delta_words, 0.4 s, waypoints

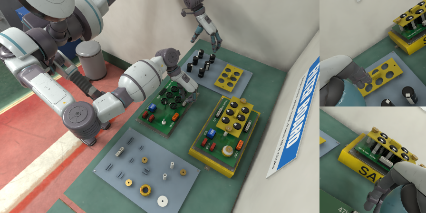R 150 841 665, 1 100 -2, 83 -1 -56, 9, tips 22 41 153, 34 72 155, 11 71 153. L 265 748 977, 0 100 -1, -84 0 54, 119, tips 21 14 152, 30 -130 154, 6 -130 154. Base. Camera 1721, 1 81 58, 100 -2 0

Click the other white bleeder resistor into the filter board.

R left 118 up 29 near 100 tipright 1 open 20t499491501i499511500m499512501 L left 1 B500500500
